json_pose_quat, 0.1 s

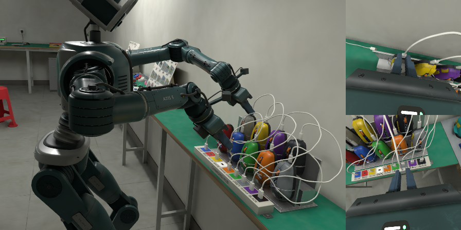R 455 -289 974, 67 18 -72, 26 -97 0, 15. L 618 -11 1003, 68 17 -71, 25 -97 0, 11. Base. Camera 189 -1127 1307, 11 95 -28, 99 -10 7
{"right": {"position": [0.455, -0.289, 0.974], "rotation": [0.050, -0.919, -0.122, -0.371], "gripper": 0.015}, "left": {"position": [0.618, -0.011, 1.003], "rotation": [0.047, -0.917, -0.117, -0.379], "gripper": 0.011}, "base": [0.000, 0.000, 0.000]}

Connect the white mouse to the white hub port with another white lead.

{"right": {"gripper": 0.000}, "left": {"position": [0.618, -0.011, 1.005], "rotation": [0.045, -0.915, -0.118, -0.383], "gripper": 0.026}}
